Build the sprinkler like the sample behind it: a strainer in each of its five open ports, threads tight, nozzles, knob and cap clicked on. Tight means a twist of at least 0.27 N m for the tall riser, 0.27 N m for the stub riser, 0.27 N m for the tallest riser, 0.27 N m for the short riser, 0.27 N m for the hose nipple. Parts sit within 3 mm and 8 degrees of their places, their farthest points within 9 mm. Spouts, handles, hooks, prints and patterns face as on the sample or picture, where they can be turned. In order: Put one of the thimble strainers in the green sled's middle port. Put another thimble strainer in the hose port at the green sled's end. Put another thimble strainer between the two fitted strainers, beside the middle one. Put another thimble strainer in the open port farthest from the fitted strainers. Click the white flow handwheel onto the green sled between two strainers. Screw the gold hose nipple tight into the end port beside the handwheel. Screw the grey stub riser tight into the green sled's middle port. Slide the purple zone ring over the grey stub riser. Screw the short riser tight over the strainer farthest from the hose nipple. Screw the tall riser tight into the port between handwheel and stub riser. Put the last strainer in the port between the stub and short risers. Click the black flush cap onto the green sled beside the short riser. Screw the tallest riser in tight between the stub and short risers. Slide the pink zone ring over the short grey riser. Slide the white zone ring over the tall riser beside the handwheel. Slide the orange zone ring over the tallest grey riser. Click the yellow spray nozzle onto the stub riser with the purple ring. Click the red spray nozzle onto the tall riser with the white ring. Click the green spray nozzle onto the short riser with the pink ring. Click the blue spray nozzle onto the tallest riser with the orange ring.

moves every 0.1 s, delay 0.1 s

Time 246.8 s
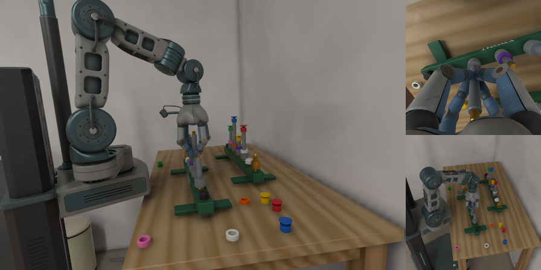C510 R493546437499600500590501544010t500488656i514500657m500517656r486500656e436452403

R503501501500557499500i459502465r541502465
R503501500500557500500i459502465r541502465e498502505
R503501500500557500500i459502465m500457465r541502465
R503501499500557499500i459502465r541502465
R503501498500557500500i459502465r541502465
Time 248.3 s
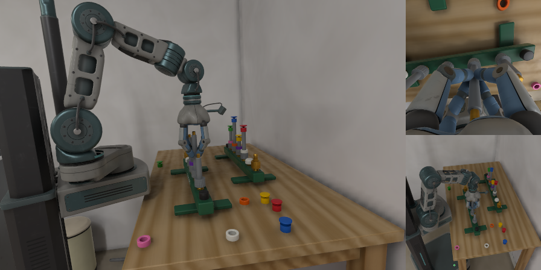C510 R494546437500600500430501429011t500487657i515500657m500518657r485500657e435454405

Rt500496500i505500500m500505500r496500500
Rt500492500i507500500m500507500r494500500
R500500499500501500500t500491500i505500500m500504501r494500500
Rt500494500m500500501r497500500
R500500500t500499500
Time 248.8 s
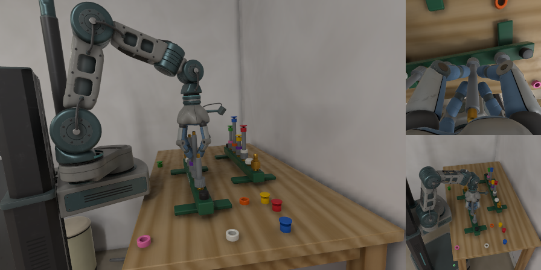C510 R493547437500600500429500430028t500477657i522500657m500524657r478500657e434454405

hold
hold
hold
R500500500500477500500
R500500500500454500500
R500500500500446500500
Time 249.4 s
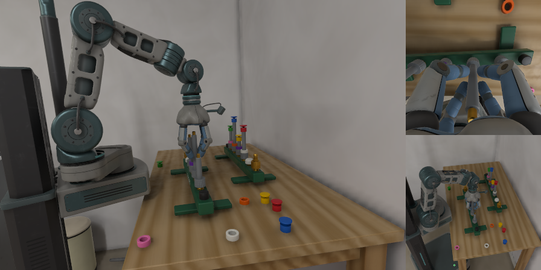C510 R493546437500600500447500415026t500477657i522500657m500522658r477500657e434454405

R500500500499446500500
R500500500499446500500
R500500500500445500500
R500500500500445501500
R500500500500445500500
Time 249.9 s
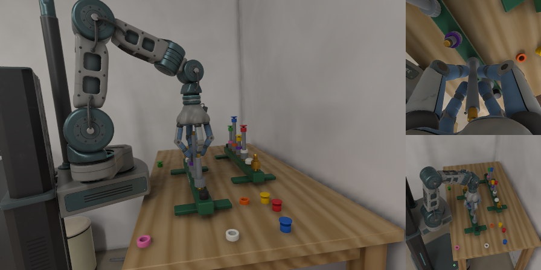C510 R493547437500600500546500411026t500477657i522500657m500522658r477500657e436452403

R500500501500445500500
R500500500500446500500e500501501
R500500500499446500500
R499500500499445500500
R501500500500445500500
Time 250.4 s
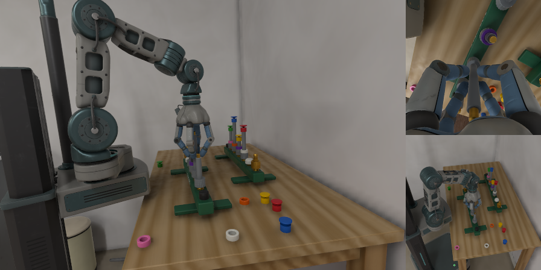C510 R493546437500600500600500493026t500477657i522500657m500522658r477500657e437452403

R501500500500446500500
R500500500500446500500
R500500500499445500500
R500500500499445500500
R500500500500445500500
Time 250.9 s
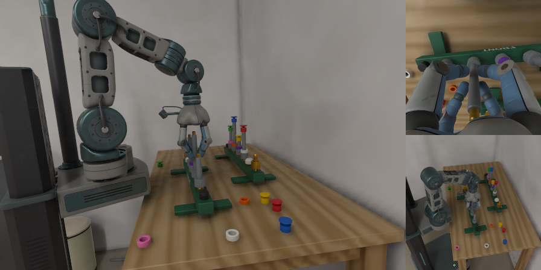C510 R493546437500600500557500582026t500477657i522500657m500522658r477500657e437452402

R500500500500446500500
R500500501500446500500
R500500500499445500500
R500500500499445500500
R500500500500445500500
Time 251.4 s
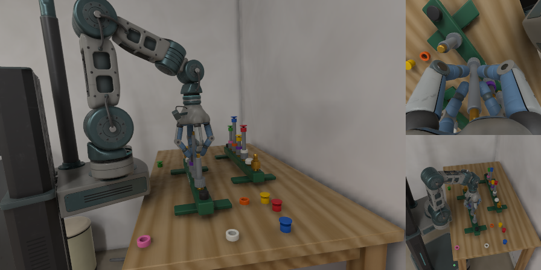C510 R493547437500600500459500591026t500477657i522500657m500522658r477500657e438452401

R500500500500446500500
R500499500500446500500
R500500500500445500500t500504501i496500501m500495500r504500501
R500500500500445500500
R500500500500449500500t500505500i496500500m500495500r504500500
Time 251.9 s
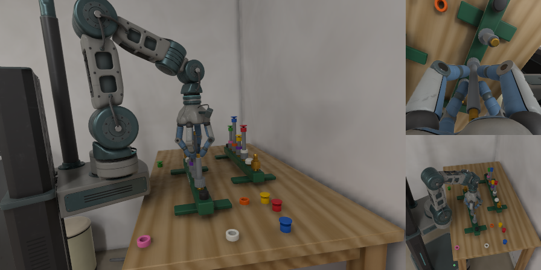C510 R493547437500600500400500501020t500480658i520500658m500519658r480500658e438452401

R500500500500468500500t500506500i494500500m500495500r506500500
R500500500500493500500t500506500i494500500m500495500r506500500
R500500500500522500500t500506500i495500500m500499500r503500500
R500500500500544500500t500506497i492500496m500490496r509500496
R500501500500554500500t500518489i475500484m500472483r527500483
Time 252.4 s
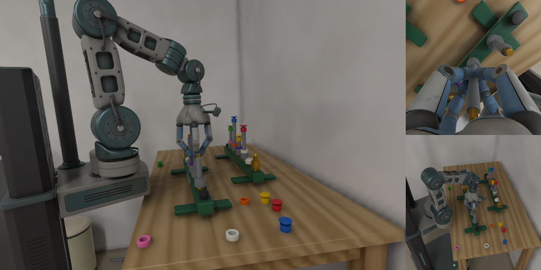C510 R493546437500600500400500506013t500485659i515500658m500517659r483500659e438452401

R500501500499556500500t500528480i461500469m500458468r541500468
R500500500499556500500t500530478i458500464m500455462r544500463e498499503
R500499500500555500500
R500499500500556499500
R501499501500556500500
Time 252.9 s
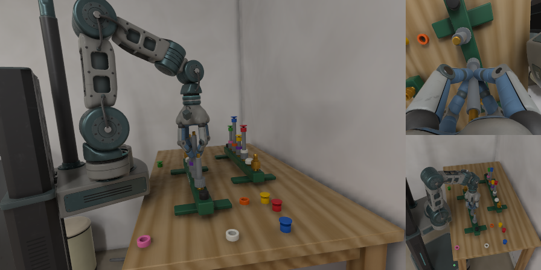C510 R493547437500600500446500584010t500487657i514500657m500515658r485500657e438452401

R500499500500556499500
R501499500500555499500
R501499500500555500500
R501499500500556500500
R501499500500556500500e498501503
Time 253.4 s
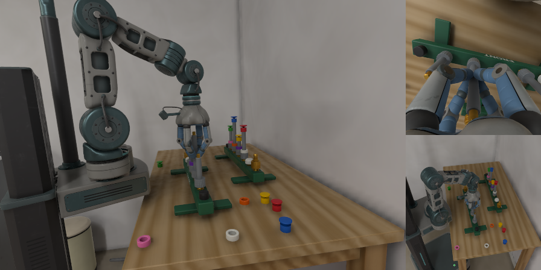C510 R493547437500600500546500589010t500487657i514500657m500515658r485500657e438452401

R502499500500556500500
R501499500500556500500
R502499499500556500500
R502499499500556499500
R501499499500556499500
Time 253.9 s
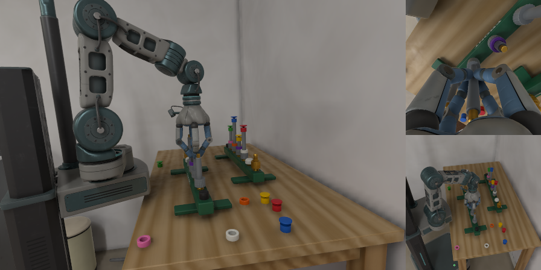C510 R493547437500600500600500504010t500487657i514500657m500515658r485500657e437452402

R501499499500555500500e497501503
R501499499500555500500
R501499499500556500500
R501499498501556500500
R501499498501556500500
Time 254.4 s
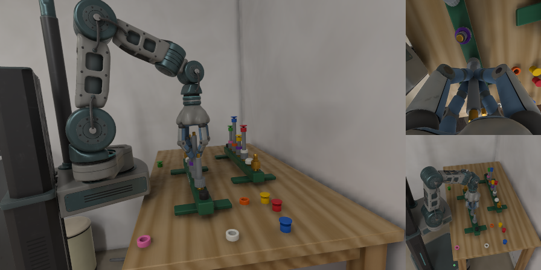C510 R493547437500600500554500416010t500487657i514500657m500515658r485500657e437452403

R500499498500556500500e496502503
R500499499500556500500
R500499499500556500500
R500499499500556500500
R500499499500552500500t500522486i467501476m500464474r534501475
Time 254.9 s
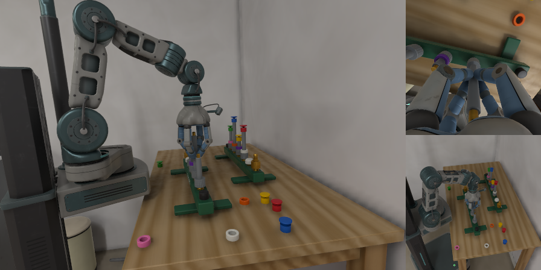C510 R493547437500600500454500411010t500487657i514500657m500515658r485500657e436453405

R500499499500532500500t500508496i488500493m500487493r513500493
R500499499500511500500t500499500i501500500m500501500r499500500
Rt500497500i503500500m500503500r497500500
Rt500495500i505500500m500505500r496500500
Rt500493499i507500499m500506499r494500499
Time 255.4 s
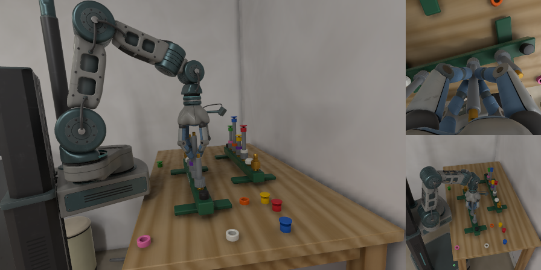C510 R493547437500600500423500436016t500483658i517500657m500518658r482500658e436453405

Rt500494500i506500500
Rt500497500m500502500r497500500
hold
hold
R500500500500477500500r501500500
R500500500500454500500e499500500
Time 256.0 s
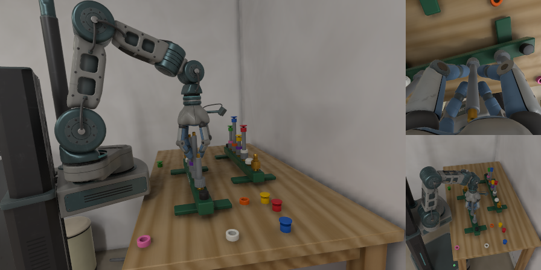C510 R493547437500600500424500436026t500477657i523500657m500523658r477500658e435453405

R500500500500445500500
R499499501500445500500
R500500500500445500500
R500500500500444500500
R500500500500444500500
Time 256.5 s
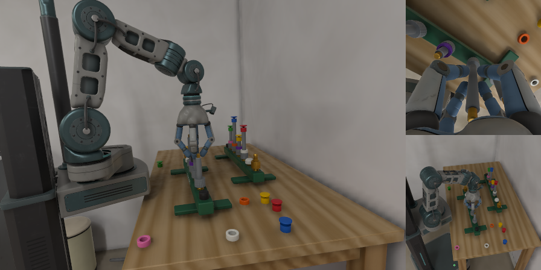C510 R493547437500600500509500400026t500477657i523500657m500523658r478500657e436453404

R500500500500445500500
R501500500500445500500
R500500500500444500500
R500500500500444500500e500501501
R500500500499445500500
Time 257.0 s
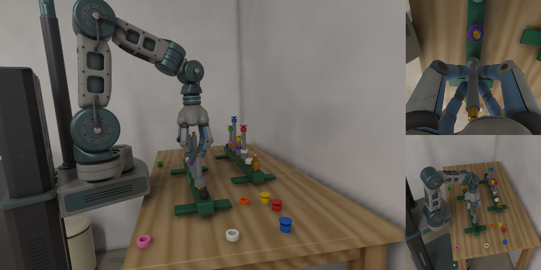C510 R493547437500600500591500458026t500477657i523500657m500523658r478500657e437452402

R499500500499445500500
R501500501500445500500
R500500500500445500500
R499499500500444500500
R500500500500444500500
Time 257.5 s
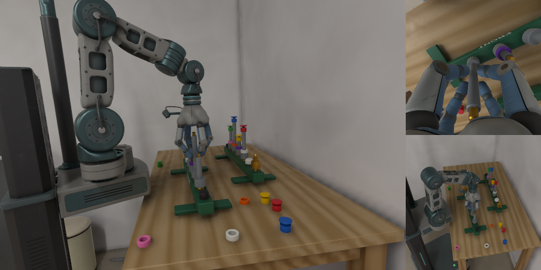C510 R493547437500600500582500557026t500477657i523500657m500523658r478500657e437452402

R501500500499445500500
R500500500499445500500
R500500501500444500500
R500500500500444500500
R500500500500445500500
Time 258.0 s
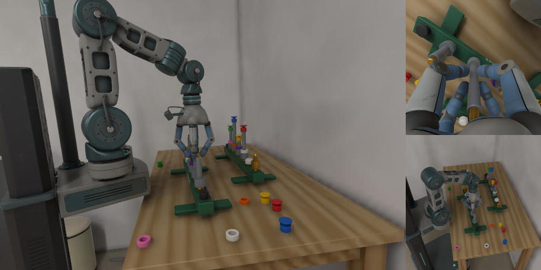C510 R493547437500600500491500600026t500477657i523500657m500523658r478500657e438452401

R500500500500445500500
R500500500499445500500
R500500500500444500500
R500500500500444500500t500504500i496500500m500494499r505500500
R500500500500445500500
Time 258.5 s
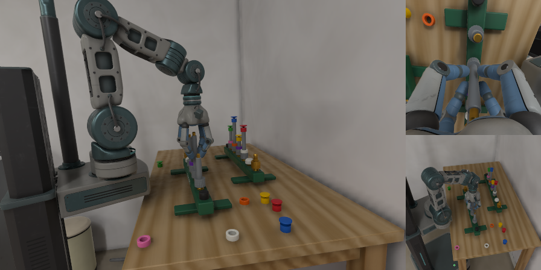C510 R493547437500600500409500542026t500477657i523500657m500523658r478500657e439452401

R500500500500449500500t500504500i496500500m500494500r505500500
R500500500500468499500t500504500i495500500m500496500r505500500
R500500500500492499500t500504500m500501500r505500500
R500500500500521500500t500505500i495500500r500500499
R500500500500544500500t500499500i498500500r499500499
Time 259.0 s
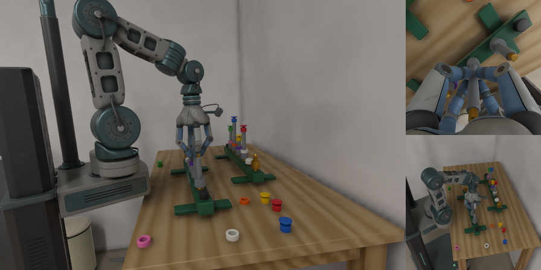C510 R493547437500600500403500475015t500483657i517500657m500518658r483500658e438452401

R500500500500554500500t500510494i483500491m500480490r519500490
R499500500500556500500t500521486i468500477m500465477r536500476
R500500500500556500500t500529480i458500464m500456465r545500464e498499504
R500499500500556500500
R500499500500556500500t500526482
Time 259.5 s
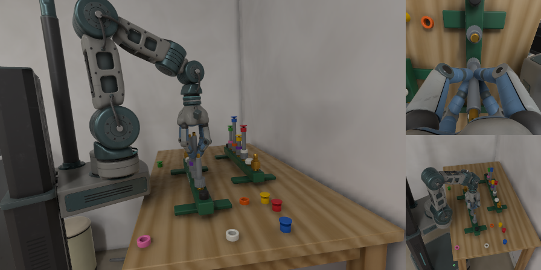C510 R493547437500600500423500564010t500487656i514500657m500516657r485500657e438452401

R501499501500555501500r543500465
R500499500500555500500
R500499500500556499500
R501499501500556500500
R501499500500556500500
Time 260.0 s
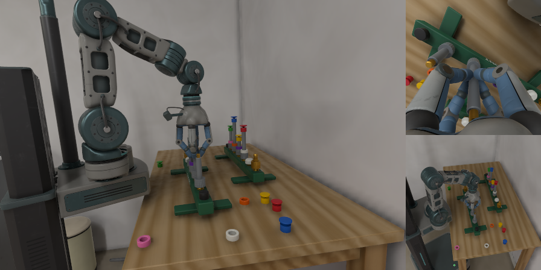C510 R493547437500600500517500599010t500487656i514500657m500516657r485500657e438452402

R501499500500556500500
R501499500500555500500e497501503
R502499500500555500500
R502499500500556500500
R502499499500556500500
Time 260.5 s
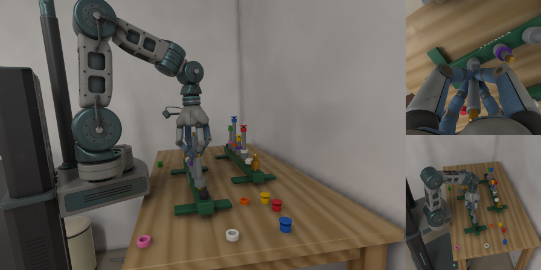C510 R493547437500600500594500535010t500487656i514500657m500516657r485500657e437452403

R502499499500556499500
R502499499500556499500
R501499499501556500500
R501499499501556500500e496502503
R501499498500556500500
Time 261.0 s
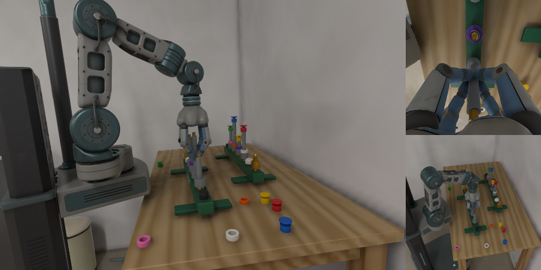C510 R493547437500600500577500437010t500487656i514500657m500516657r485500657e437452403

R501499498500556500500
R501499498500556500500
R500499498500556500500
R500499498500556500500
R500499498500556500500e495503503
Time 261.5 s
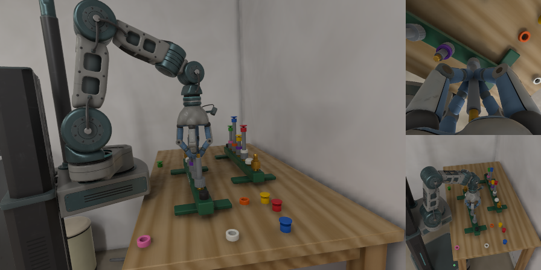C510 R493548437500600500484500401010t500487656i514500657m500516657r485500657e437453404

R500499499500552499500t500520487i467500475m500466476r534500476
R499499499500532499500t500507496i488500493m500487493r513500493
R500499499500511500500t500499500i501500500m500501500r499500500
Rt500497500i503500500m500503500r497500500
Rt500496500i504500500m500504500r496500500
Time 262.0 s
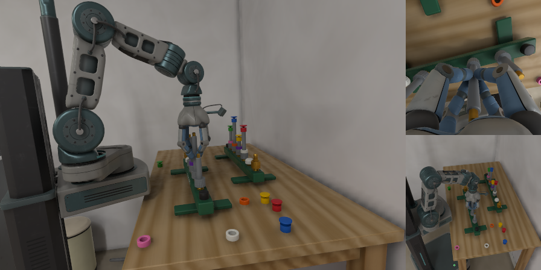C510 R493547437500600500423500436013t500485656i515500657m500517657r484500657e435454405

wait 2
Rt500499500i503500500r498500500
Rt500498501i503500500m500501500r498500500
Rt500497501m500502500r498500500
Rt500497501
Ri501500500
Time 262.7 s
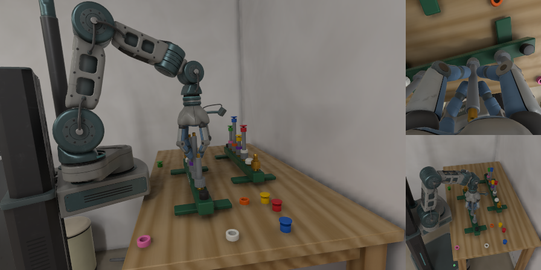C510 R493547437500600500424500436023t500479657i521500657m500522657r478500657e435454405

hold
R500499500500497500500
R500499500500477500500
R500500500500456500500
R500500500500446500500
R500500500500445500500
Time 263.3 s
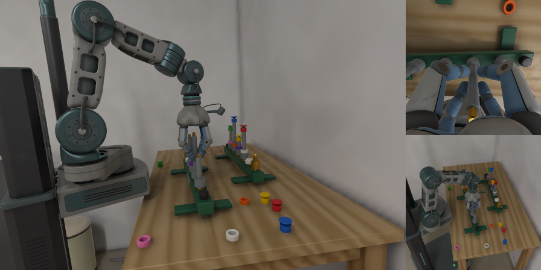C510 R493547437500600500449500414025t500478657i522500657m500522657r478500657e435453404

R500500500500445500500
R500500500500444500500
R500500500499444500500e500500501
R500500500499445500500
R499500500500445500500
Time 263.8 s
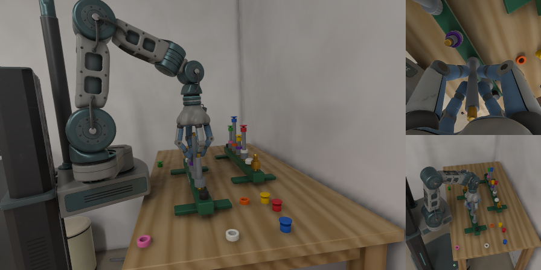C510 R493547437500600500549500413025t500478657i522500657m500522657r478500657e436453403

R501500500500444500500
R500500500500444500500
R500500501500445500500
R500500500499445501500
R500500500499445500500
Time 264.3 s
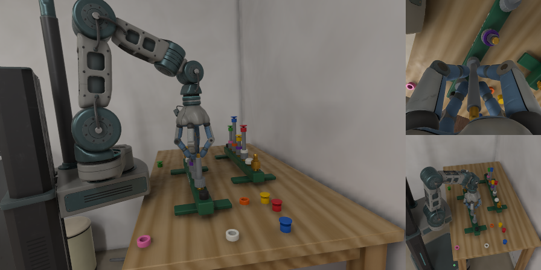C510 R493547437500600500600500499025t500478657i522500657m500522657r478500657e437452402

R500500500500445500500
R500500500500444500500
R500500500500444500500
R500500500500445500500
R500500500499445500500
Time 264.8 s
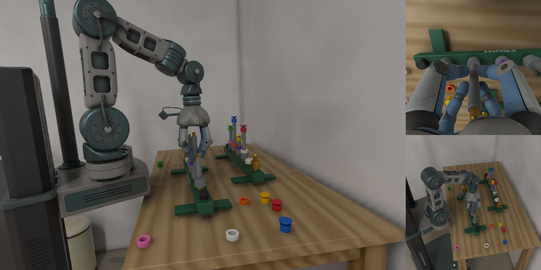C510 R493547437500600501551499586025t500478657i522500657m500522657r478500657e438452401

R500500501499444500500
R500500500500445500500
R500500500500445500500
R500500500500444500500
R500500501500444500500
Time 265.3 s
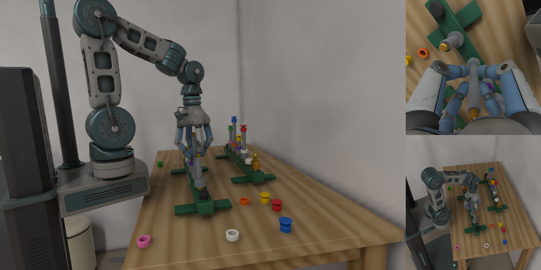C510 R493547437500600500451500587025t500478657i522500657m500522657r478500657e439452401

R500500500500445500500
R500500500500445500500t500504500i496500500m500496500r505500500
R500500500500445500500
R500499500500448499500t500504500
R500499500500468499500t500504500i496500500m500496500r505500500
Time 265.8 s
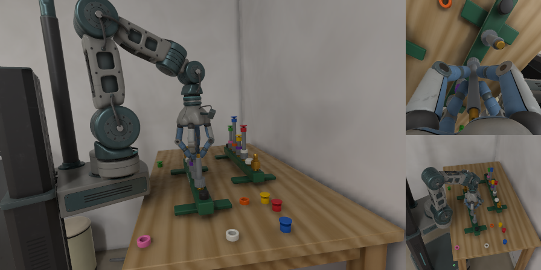C510 R493547437500600500400500492019t500481657i519500657m500519657r482500657e439452401

R500500500500492500500t500504500i496500500m500496500r505500500
R500501500500521500500t500505500i496500500m500496500r500500499
R500500499500544500500t500501500i499500500m500499500r502500499
R500500499500554500500t500511493i483500490m500482490r520500489
R500501500500556500500t500522485i468500477m500467477r536500476
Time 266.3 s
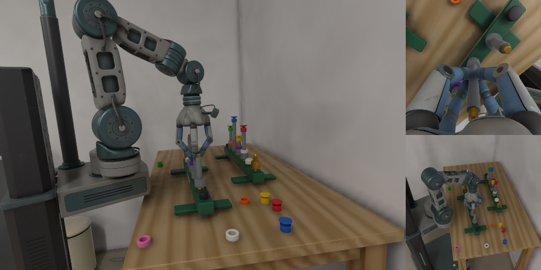C510 R493547437500600500401500516014t500484658i516500657m500517658r483500658e438452401

R500500500500556500500t500529478i459500465m500457464r545500463e499499504
R500499500500556500500t500528480i460500467m500458465
R500499501500556500500t500527481r543500464
R501499501500555501500i461500468
R500499501500556500500
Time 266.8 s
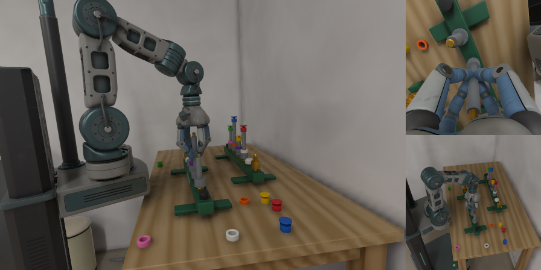C510 R493548437500600500456500590010t500487656i514500656m500516657r485500657e438452402

R501499501500556499500
R501499500500555500500
R501499500500555500500
R502499500500556500500e498502503
R502499500500556500500
